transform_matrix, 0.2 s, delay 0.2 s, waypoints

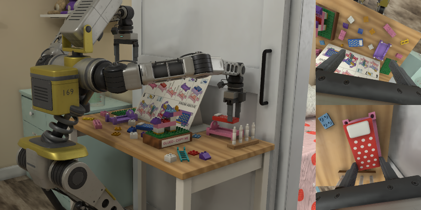R 561 -391 91, 0 0 -100, 100 5 0, 54. L 338 48 324, 0 0 -100, 0 100 0, 110. Base. Camera -848 -1238 498, 72 66 -21, 68 -74 1
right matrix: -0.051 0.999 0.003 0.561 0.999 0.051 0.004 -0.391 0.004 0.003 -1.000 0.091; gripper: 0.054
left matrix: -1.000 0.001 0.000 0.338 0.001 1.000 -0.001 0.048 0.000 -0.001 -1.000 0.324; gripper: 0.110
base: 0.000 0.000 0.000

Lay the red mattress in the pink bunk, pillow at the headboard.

right matrix: -0.054 0.999 0.002 0.561 0.999 0.054 0.004 -0.390 0.004 0.002 -1.000 0.080; gripper: 0.044
left matrix: -1.000 0.000 0.000 0.338 0.000 1.000 -0.001 0.048 0.000 -0.001 -1.000 0.323
